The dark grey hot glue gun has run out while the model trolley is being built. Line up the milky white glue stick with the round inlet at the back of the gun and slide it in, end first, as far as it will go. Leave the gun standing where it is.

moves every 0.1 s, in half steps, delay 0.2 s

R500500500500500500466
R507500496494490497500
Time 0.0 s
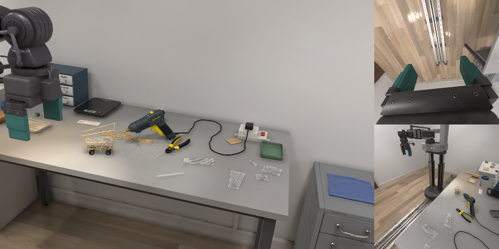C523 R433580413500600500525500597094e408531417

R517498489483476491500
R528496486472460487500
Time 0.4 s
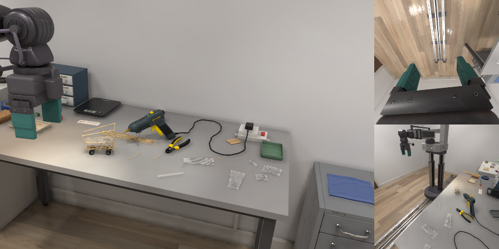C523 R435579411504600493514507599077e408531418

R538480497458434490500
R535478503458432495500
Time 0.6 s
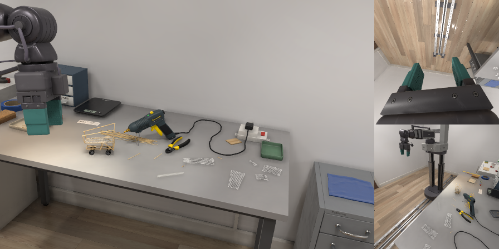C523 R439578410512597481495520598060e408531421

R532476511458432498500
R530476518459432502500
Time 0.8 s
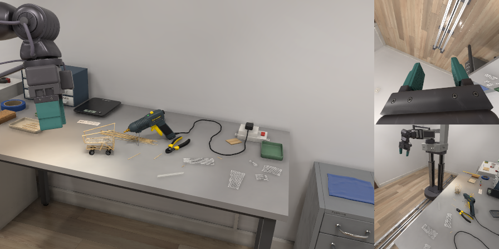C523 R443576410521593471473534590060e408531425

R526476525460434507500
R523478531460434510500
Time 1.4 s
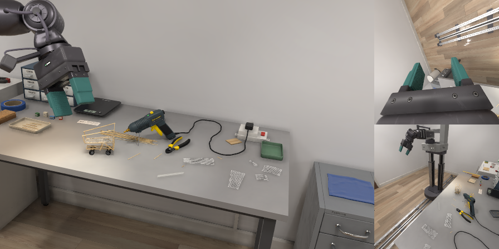C523 R451569418542579456422556528060e406531437

R506488554462438521500
R500490557461438522500
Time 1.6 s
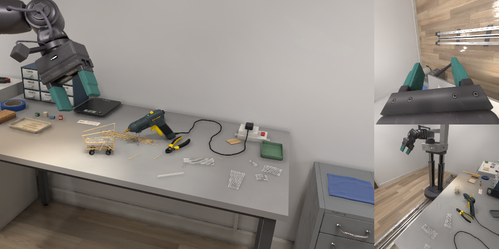C523 R452568423547576455415553501060e404531441

R497494559462438524500
R495496559463438525500
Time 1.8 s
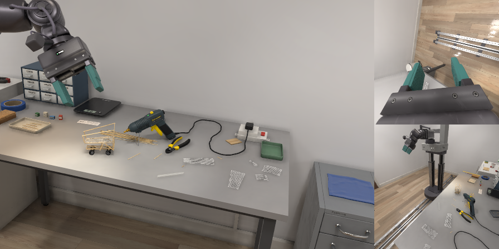C523 R452567429551574456414544474060e403531446

R492498562463438525500
R490500558466442523500
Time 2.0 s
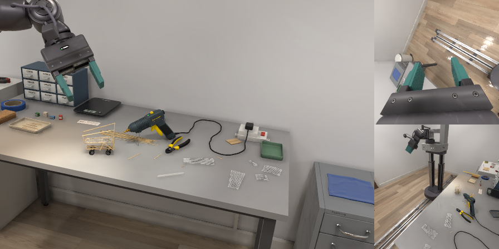C523 R452566435554572457419531450060e401531450

R492500548472454520500
R494500532481468512500
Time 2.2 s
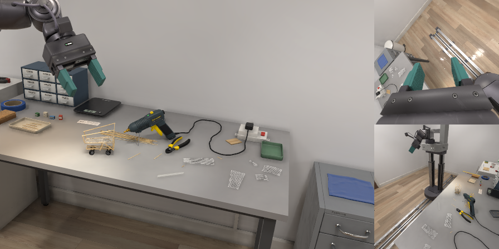C523 R451566442557572460431515429060e399531454

R496500520488480508500
R497500508496490504500
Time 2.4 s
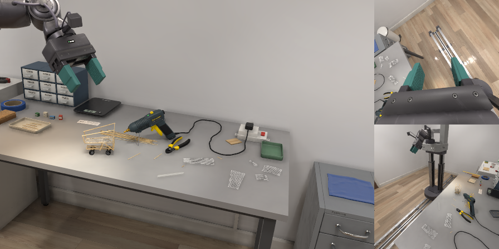C523 R450566446558572462442504419060e398531457

hold
hold
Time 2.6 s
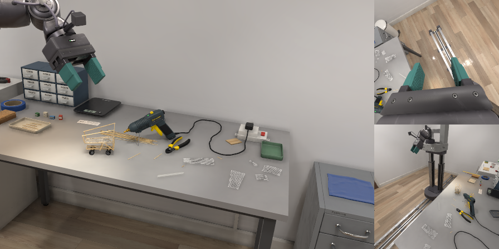C523 R450566448559572463447500415060e397531458

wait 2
B501500501
B505500506
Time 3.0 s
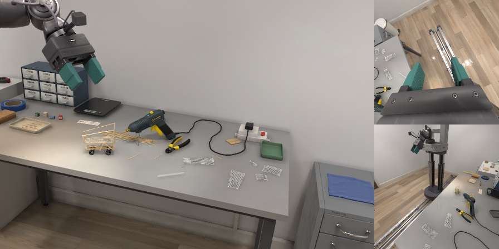C523 R450566448559572463447500415060e397531459

B511500515
B520500526
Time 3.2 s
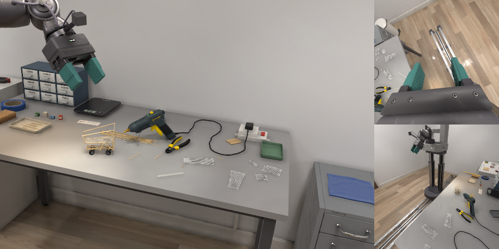C523 R450566448559572464448500415060e397531459

B528499536
B535498544
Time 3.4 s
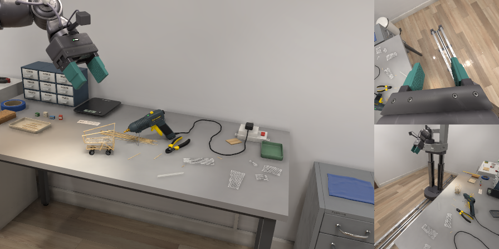C523 R452566452560572465450500413060e399531460

B543497553
B549495561
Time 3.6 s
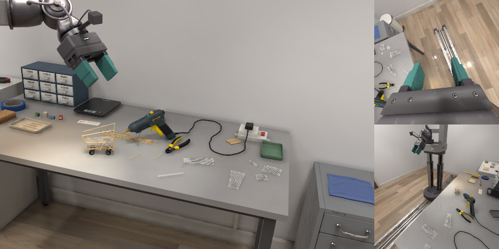C523 R457566458562572469455500411060e403531463

B555491568
B559487573
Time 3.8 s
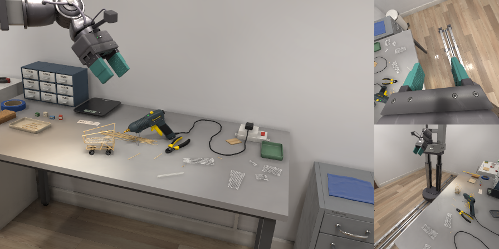C523 R464566468565572474463500407060e409531468

B562484576
R503502500 B563480578
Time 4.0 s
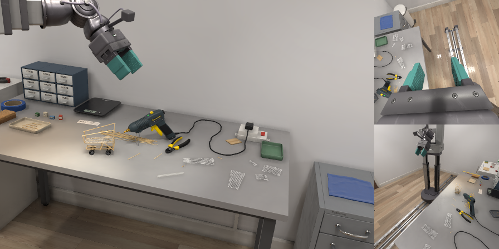C523 R472566479567572481473500404060e416531473

B562476580
B561472580
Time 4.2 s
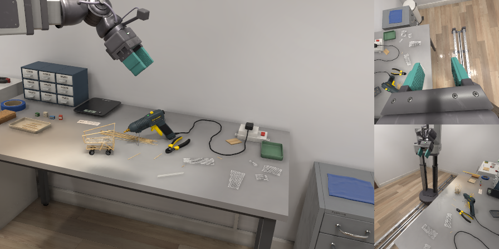C523 R479566491569572489484500401060e424531479

B557469578
B552468575
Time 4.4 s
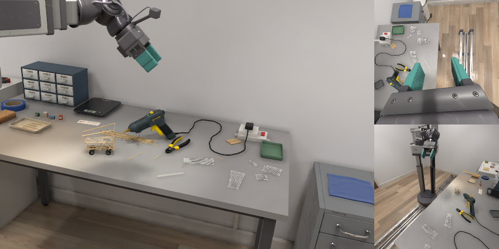C523 R484566503569572497497500400060e432531485

B547467571
B541467565
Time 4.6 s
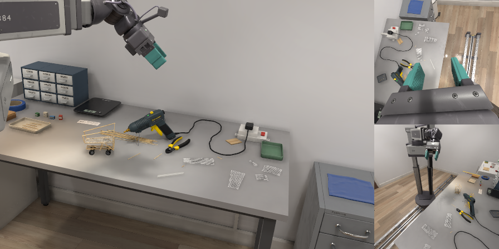C523 R487566513569572506508500400060e438531489

B535469559
B529472551
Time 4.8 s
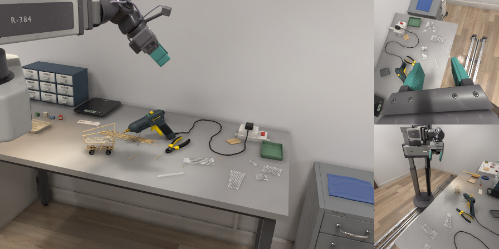C523 R489566522568572515521500402060e443531493

B523476543
B517480534
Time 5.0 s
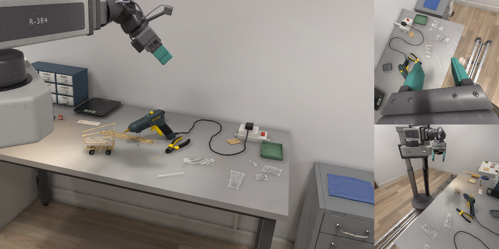C523 R489566526567572519527500404060e445531494

B511486524
B506492514
